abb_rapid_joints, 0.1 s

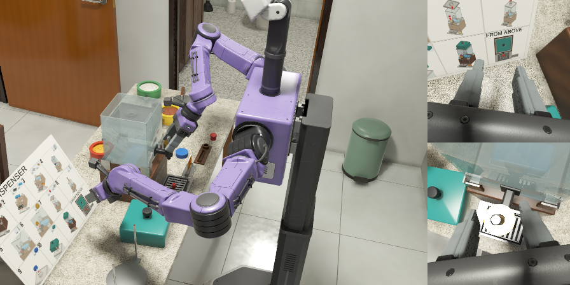R joints 110 17 82 128 45 89 64, 367 66 225, 49 24 -84, 44 -90 0, 54. L joints 143 86 23 121 65 38 6, 531 315 157, 64 -30 -71, -42 -91 1, 40. Torso joints 817. Base. Camera -56 1389 1206, 16 -80 -57, -97 -23 5
T_ROB_R: MoveAbsJ [110.1,17.3,82.4,128.1,44.5,89.2,63.8], vmax, fine, tool0;
T_ROB_R: g_MoveTo 54.2;
T_ROB_L: MoveAbsJ [143.3,85.8,23.4,121.2,65.0,37.8,6.2], vmax, fine, tool0;
T_ROB_L: g_MoveTo 40.0;
Set_torso [817.2];
Set_base [0.0,0.0,0.0];

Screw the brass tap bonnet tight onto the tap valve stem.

T_ROB_R: MoveAbsJ [104.3,29.7,83.9,128.9,58.8,68.5,27.4], vmax, fine, tool0;
T_ROB_L: MoveAbsJ [143.3,85.7,23.4,121.2,65.1,37.7,6.2], vmax, fine, tool0;
